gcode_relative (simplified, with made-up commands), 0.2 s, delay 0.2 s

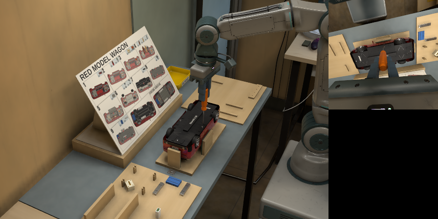R 415 131 227, 1 0 -100, 11 99 0, 17. Camera -48 1219 983, 40 -72 -57, -88 -48 -2

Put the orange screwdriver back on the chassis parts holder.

G91 G1 X-5.8 Y-43.8 Z0.4 A0.1 B-0.1 C-17.8 S0.4
